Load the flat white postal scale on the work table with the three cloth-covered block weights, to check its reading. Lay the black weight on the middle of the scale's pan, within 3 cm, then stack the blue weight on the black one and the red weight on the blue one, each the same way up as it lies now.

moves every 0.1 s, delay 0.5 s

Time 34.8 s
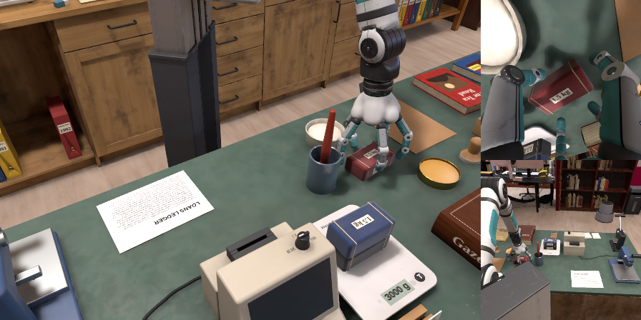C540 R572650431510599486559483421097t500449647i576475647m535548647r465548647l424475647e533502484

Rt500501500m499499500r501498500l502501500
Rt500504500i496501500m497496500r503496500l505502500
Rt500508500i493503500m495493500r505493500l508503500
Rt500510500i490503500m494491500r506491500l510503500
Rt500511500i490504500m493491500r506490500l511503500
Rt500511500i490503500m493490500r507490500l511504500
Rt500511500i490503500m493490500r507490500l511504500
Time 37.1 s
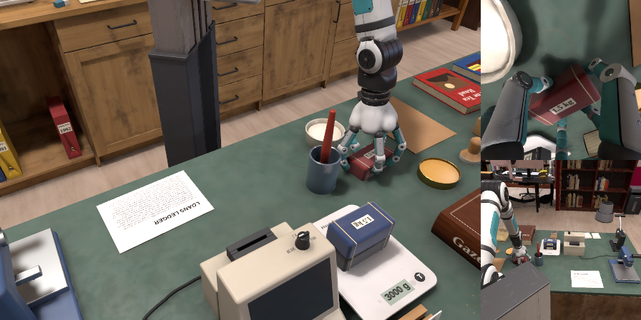C540 R571654431509599487559484421063t500465646i561481646m522535646r477535646l441482646e534505483

R519464470m488470486r513470486
R516471461500501500500
R505474456500502500500
R492476455499503500500r511470486
R480477457499503500500
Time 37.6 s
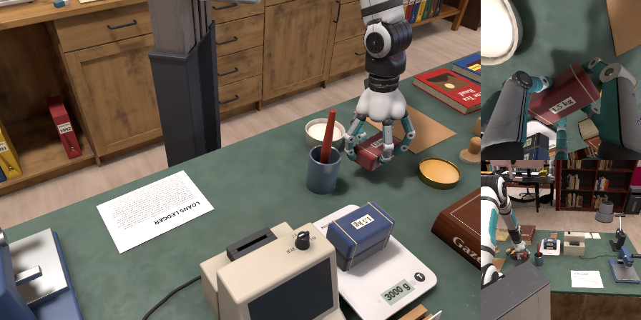C540 R574643428510599486558483421063t500464646i561480647m522534646r477534646l442481646e532499486

R473477460499502500500m489470487l537511491
R469478463499502500500
R466480465499503500500
R464480466500502499500m490470487r510469487
R464480466
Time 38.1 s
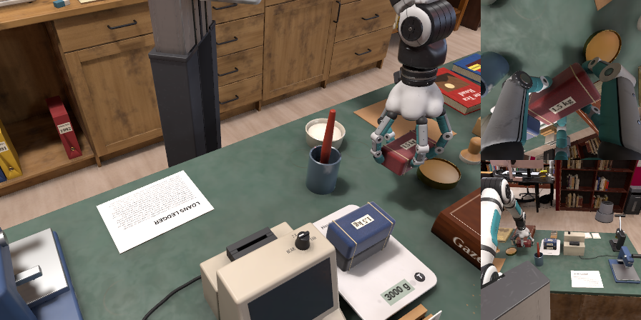C540 R581630410510599486556483419063t500464646i561480647m523534646r477534646l442481646e530503482

R467482467
R470486470499501500500
R477492474i462513492m491470487r509470487
R483499480
R490505489
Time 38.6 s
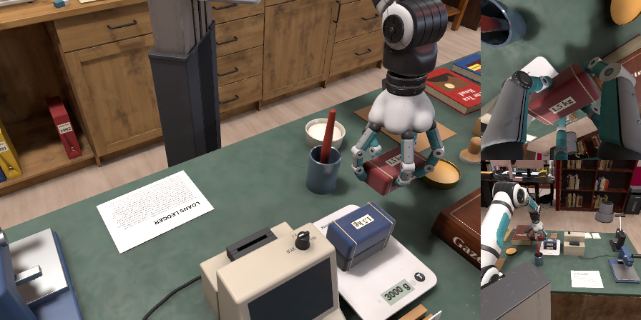C540 R563621385509599486552483416063t500464647i561480647m523534646r477534646l442480646e521507474

R496507496499501500500m492470488
R499502500
hold
R499493502m493470488r508470488
R499494502500500500500
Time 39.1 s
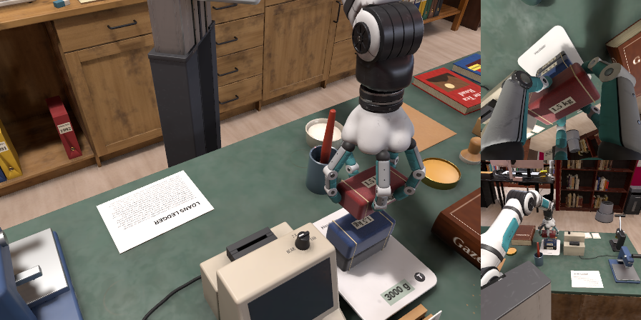C540 R550618369509599486551483416063t500463647i561480647m523533646r477534646l442480646e514516467

hold
Rm494470488r507469488
hold
hold
hold
